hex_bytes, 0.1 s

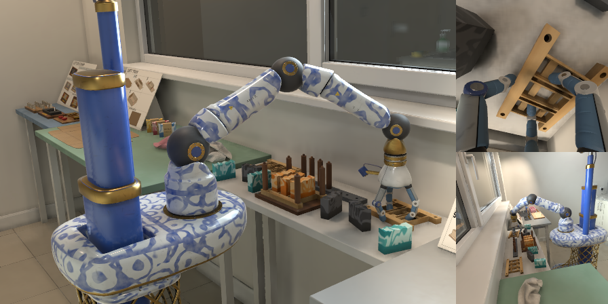R 434 611 1424, 0 100 0, 90 0 44, 62, tips 0 -37 146, 35 19 146, -35 19 146. Base. Camera 627, -1 27 96, 100 5 0

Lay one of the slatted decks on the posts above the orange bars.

80E7F675F800800800AB3800800800800800800800800800800800800
